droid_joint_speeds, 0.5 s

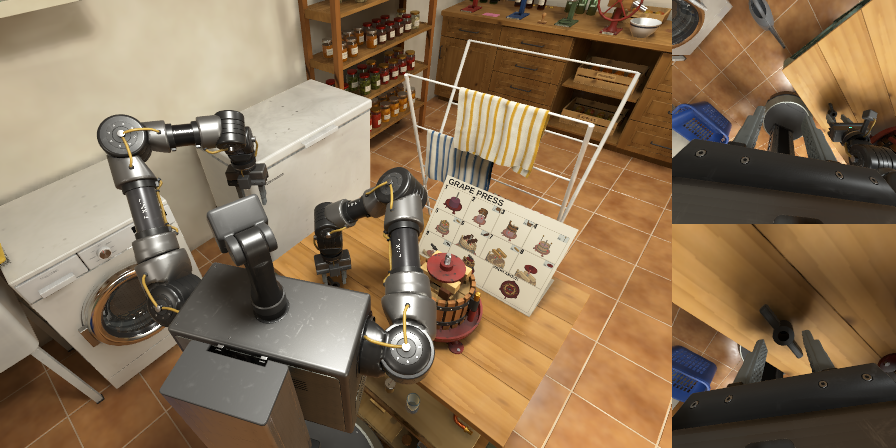R joints 109 -8 -120 103 -55 12 -8, 433 16 830, 0 -1 -100, 45 -89 1, 50. L joints 146 30 -127 109 -71 42 -7, 470 269 1102, 0 0 -100, 24 -97 0, 52. Torso joints 648. Base. Camera -311 -279 1825, 69 25 -68, 29 -96 -6

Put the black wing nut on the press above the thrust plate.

[-0.03, 0.00, -0.01, -0.01, 0.01, -0.01, 0.01, 0.55, 0.00, 0.00, 0.00, 0.00, 0.00, 0.00, 0.00, 0.53, 0.000, 0.000, 0.000, 0.000]
